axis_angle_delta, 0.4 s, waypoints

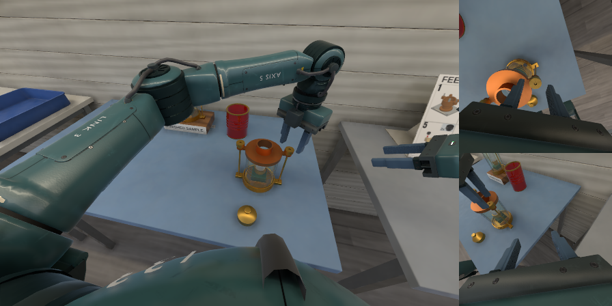R 485 -298 193, 49 58 -65, 76 -65 0, 63. L 492 -74 186, -1 1 -100, -62 -78 0, 45. Base. Head 13 44. Camera 109 18 490, 70 16 -70, 22 -98 0

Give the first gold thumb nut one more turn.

right position: 0.0 0.0 0.0; rotation: -0.38 0.27 0.89 0.6
left position: -0.1 0.0 -2.2
base: -0.1 0.0 0.0
head: 0.4 -0.6
